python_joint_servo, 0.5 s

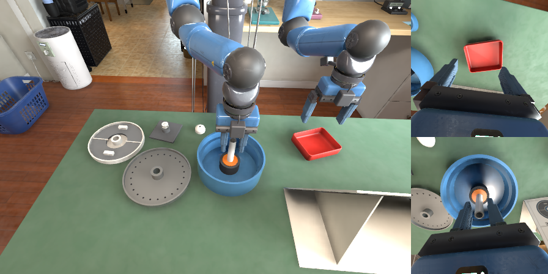R joints -26 29 72 0 -100 26, 554 14 105, 0 0 -100, 0 100 0, 36. L joints 10 5 109 0 -114 -10, 446 281 121, 0 0 -100, 0 100 0, 94. Torso joints 764. Base. Camera 915 -42 524, -68 -3 -73, -5 100 1
right.servo_j([-0.450, 0.503, 1.250, 0.003, -1.750, 0.452])
right.gripper.move(0.036)
left.servo_j([0.177, 0.080, 1.911, 0.000, -1.991, -0.176])
left.gripper.move(0.094)
torso.move(0.764)
base.move(0.000, 0.000, 0.000)

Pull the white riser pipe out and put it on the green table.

right.servo_j([-0.450, 0.505, 1.246, 0.003, -1.749, 0.452])
right.gripper.move(0.000)
